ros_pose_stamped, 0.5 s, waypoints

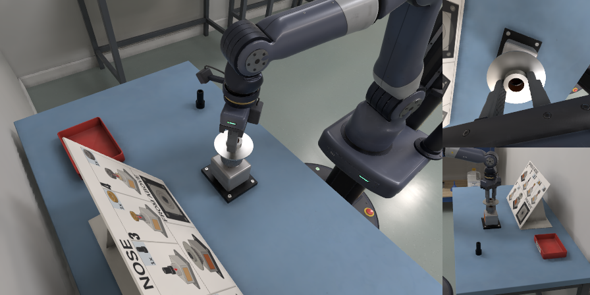R 540 -129 154, 0 0 -100, -82 -57 0, 35. Camera 837 156 612, -43 -48 -76, -78 62 6
pose: {position: {x: 0.5401, y: -0.1292, z: 0.1542}, orientation: {x: -0.887, y: 0.462, z: 0.003, w: 0.001}}
gripper: {position: 0.0351}

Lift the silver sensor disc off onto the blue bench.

pose: {position: {x: 0.5015, y: -0.0787, z: 0.1725}, orientation: {x: -0.855, y: 0.519, z: 0.000, w: 0.001}}
gripper: {position: 0.0238}
